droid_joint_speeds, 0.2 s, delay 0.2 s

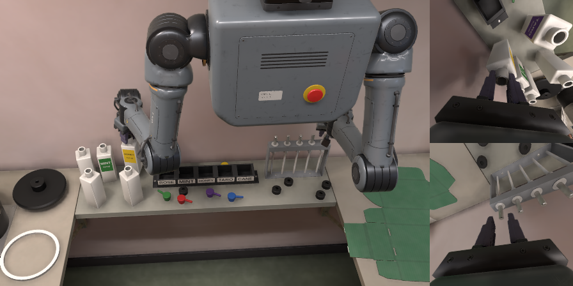R joints -33 0 2 113 10 -53 5, 323 -296 247, 44 -13 -89, 27 96 0, 30. L joints -9 6 20 90 -12 -73 38, 385 439 219, 15 15 -98, -71 70 0, 27. Torso joints 764. Base. Camera -805 222 1336, 71 -7 -70, -8 -100 1

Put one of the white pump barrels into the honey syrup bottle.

[0.00, 0.00, 0.00, 0.00, 0.00, 0.00, 0.00, 0.68, -0.24, 0.21, -0.80, 0.41, 0.55, -0.21, 0.47, 1.00, 0.000, 0.000, 0.000, 0.00]
